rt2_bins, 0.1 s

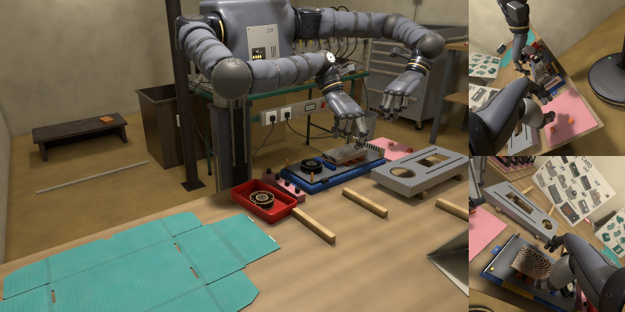R 467 35 91, 0 -1 -100, 100 -3 0, 70, tips 15 4 124, 24 89 125, 6 89 125, -10 40 66, -22 39 59. L 460 235 115, 0 0 -100, 2 100 0, 21, tips 15 -29 124, 24 -65 125, 7 -64 125, -10 -40 66, -22 -39 60. Base. Camera 1061 -686 468, -78 46 -43, 53 85 -4

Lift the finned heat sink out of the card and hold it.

0 128 128 128 128 128 128 68 128 128 128 128 128 128 128 128 128 128 128 128 128 128 128 128 128 128 128 128 128 199 128 128 128 128 128 128 128 128 128 128 128 128 128 128 128 128 128 128
